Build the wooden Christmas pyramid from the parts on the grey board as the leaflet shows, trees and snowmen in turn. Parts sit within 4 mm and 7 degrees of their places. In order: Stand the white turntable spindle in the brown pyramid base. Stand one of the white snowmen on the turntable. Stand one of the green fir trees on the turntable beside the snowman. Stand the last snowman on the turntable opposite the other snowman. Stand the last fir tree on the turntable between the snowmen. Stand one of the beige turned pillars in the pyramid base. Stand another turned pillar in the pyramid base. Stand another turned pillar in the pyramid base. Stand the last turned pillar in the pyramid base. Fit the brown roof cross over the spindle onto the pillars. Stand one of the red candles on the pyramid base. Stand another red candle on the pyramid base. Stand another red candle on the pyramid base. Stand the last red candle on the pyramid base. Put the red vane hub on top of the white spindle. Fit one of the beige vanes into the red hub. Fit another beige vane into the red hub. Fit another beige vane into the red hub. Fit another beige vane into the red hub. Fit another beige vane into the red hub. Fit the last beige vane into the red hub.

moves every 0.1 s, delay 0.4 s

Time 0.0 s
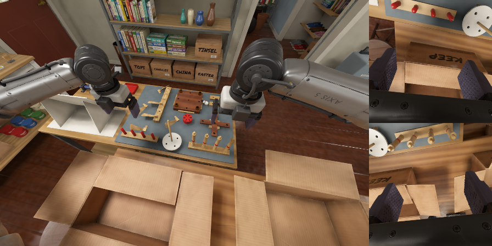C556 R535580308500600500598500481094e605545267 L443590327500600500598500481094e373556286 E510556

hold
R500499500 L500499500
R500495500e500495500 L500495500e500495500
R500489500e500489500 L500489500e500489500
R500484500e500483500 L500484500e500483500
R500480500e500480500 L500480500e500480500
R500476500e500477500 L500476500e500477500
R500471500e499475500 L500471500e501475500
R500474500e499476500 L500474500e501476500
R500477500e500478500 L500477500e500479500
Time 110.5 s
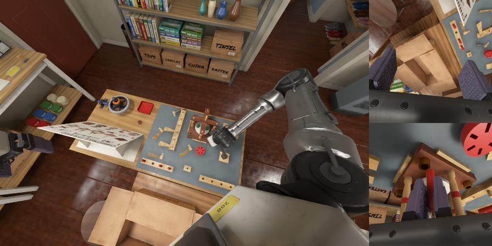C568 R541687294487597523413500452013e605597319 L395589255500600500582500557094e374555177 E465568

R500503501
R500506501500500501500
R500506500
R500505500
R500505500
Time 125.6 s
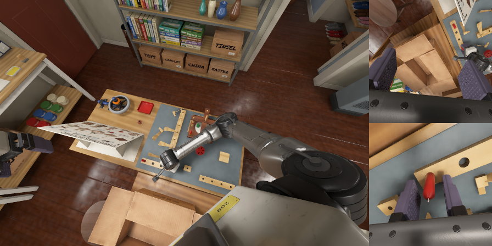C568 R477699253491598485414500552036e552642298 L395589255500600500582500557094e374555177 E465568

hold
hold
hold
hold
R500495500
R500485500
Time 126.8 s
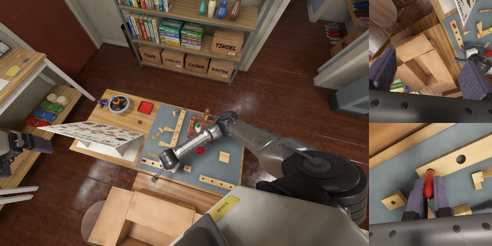C568 R477694253491599486415500552013e552640300 L395589255500600500582500557094e374555177 E465568

R536469534503508494500
R537470535503507496500
R538472535502507497500
R538473535502506497500e542470518
R537474535502506498500
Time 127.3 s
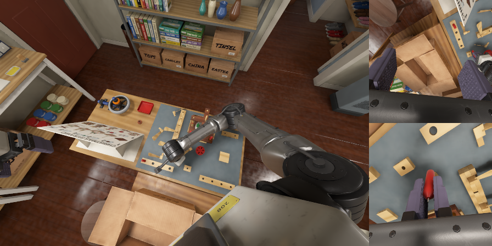C568 R489679264501600490422507562013e560633308 L395589255500600500582500557094e374555177 E465568

R538474536501506499500
R539476536500506501500
R539477536500506502500
R538480537501506502500
R538482538500507503500
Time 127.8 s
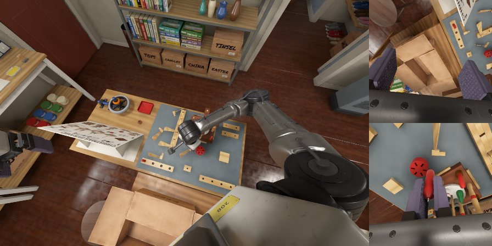C568 R508664282505600494430508571013e580619317 L395589255500600500582500557094e374555177 E465568

R539486538500507504500
R540490539499507506500
R537498538499506506500
R534508536499506506500
R528521532499506506500
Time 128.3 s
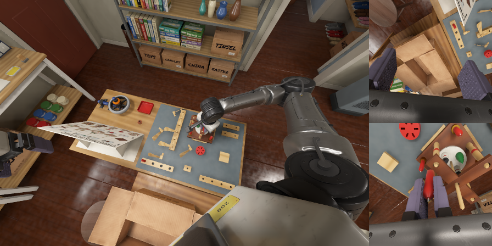C568 R528653300501600494439506579013e608601316 L395589255500600500582500557094e374555177 E465568

R523533528499505505500
R517542523499504504500
R511549518499503503500
R507551513
R503549509500501501500
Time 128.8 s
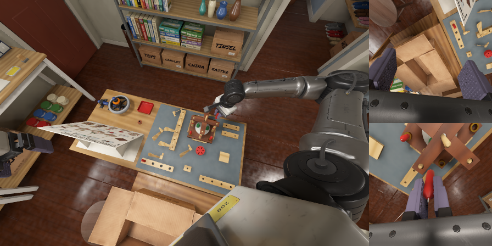C568 R546654319490599493448501585013e628585306 L395589255500600500582500557094e374555177 E465568

R501541506
R501531505e490514504
R500520503
R500509502
hold
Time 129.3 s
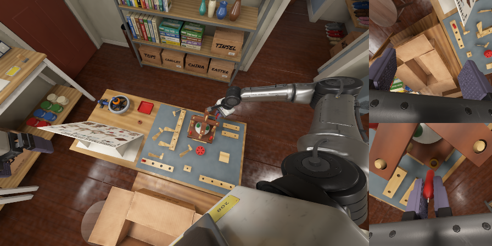C568 R552678328485598491451500587013e626593306 L395589255500600500582500557094e374555177 E465568

hold
hold
R499502499500500501500
R499505499499500501500
R500506499
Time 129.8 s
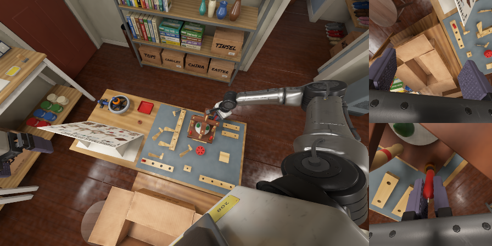C568 R552687329485598492452500588013e623597307 L395589255500600500582500557094e374555177 E465568

R500505500
R500505500
R500506500
R500508500
R500510500
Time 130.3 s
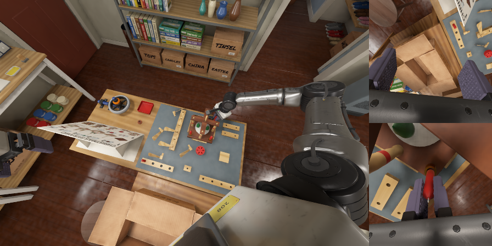C568 R552689329484598491452500588013e622598307 L395589255500600500582500557094e374555177 E465568

R500512500
R500513500
hold
hold
R500504499
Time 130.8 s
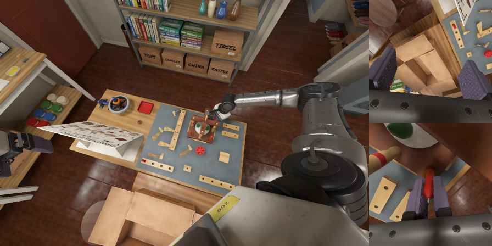C568 R552692329484598490452500588013e621600307 L395589255500600500582500557094e374555177 E465568

R501501500
R501500500
hold
hold
R501500500500500500523
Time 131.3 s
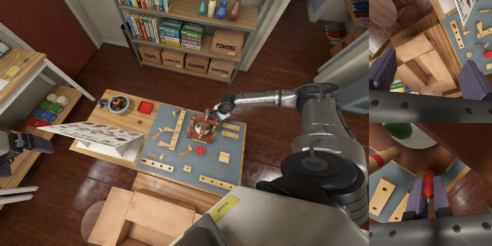C568 R552693329484598491452500587013e621601307 L395589255500600500582500557094e374555177 E465568

hold
hold
hold
hold
hold
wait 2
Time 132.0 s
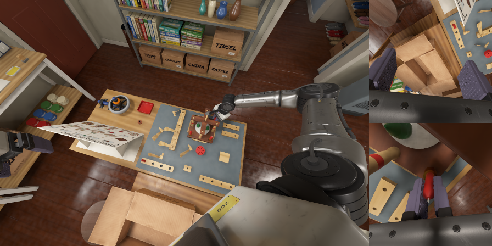C568 R552693329483598491452500588018e621600307 L395589255500600500582500557094e374555177 E465568

R500498500
R501489501
R503478502
R504466503
R502458502
R496453499500499500500
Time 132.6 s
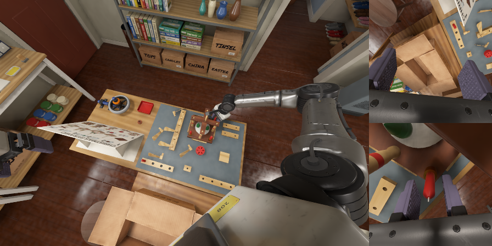C568 R552693329484598491452500588036e621600307 L395589255500600500582500557094e374555177 E465568

R488452493500498500500
R479454489500498500500
R472458485500497500500
R465464481500496500500
R460470478500496500500
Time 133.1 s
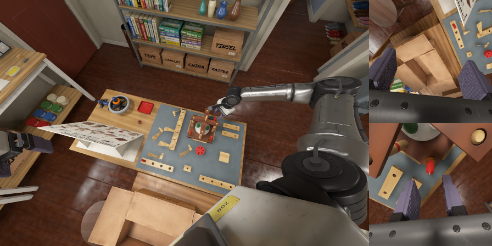C568 R553675329484598491451500587036e626591306 L395589255500600500582500557094e374555177 E465568

R456478475499495500500e472515518
R453484474499495501500
R451490474500494501500
R451496473500494500500
R451502473500493500500
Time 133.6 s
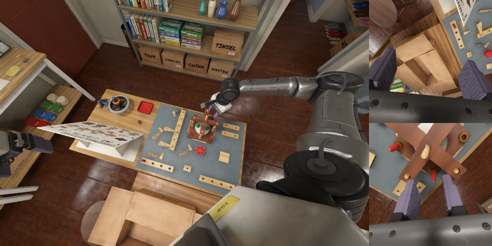C568 R540656322484598491447500585036e623590309 L395589255500600500582500557094e374555177 E465568

R451506473500493500500
R452511473500492500500
R452515473500491501500
R453519474500491501500
R454521474500491500500
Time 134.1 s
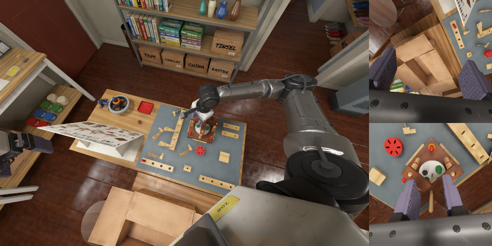C568 R513651308485598489438500578036e601602319 L395589255500600500582500557094e374555177 E465568

R455523475500491500500
R455525475501490500500
R456527475501490500500
R456527475500490501500
R457527476500489500500e452511484
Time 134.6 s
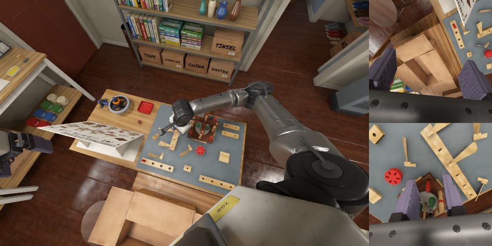C568 R489659294487598486427500568036e574615321 L395589255500600500582500557094e374555177 E465568

R457527476501488500500e452509482
R456526477501488500500e452508479
R457527476500488500500e453508475
R458525476500488500500
R460522478500488500500
